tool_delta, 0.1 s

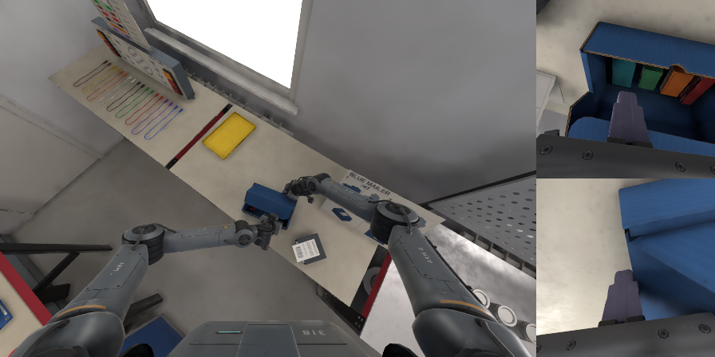R 93 932 280, -37 92 15, -38 0 -93, 0. L 38 870 135, 29 86 42, -90 9 42, 0. Base. Head 0 69. Camera 1004, 0 93 36, 100 0 0

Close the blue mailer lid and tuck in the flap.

R501503502500500500500 L508497464500497501500
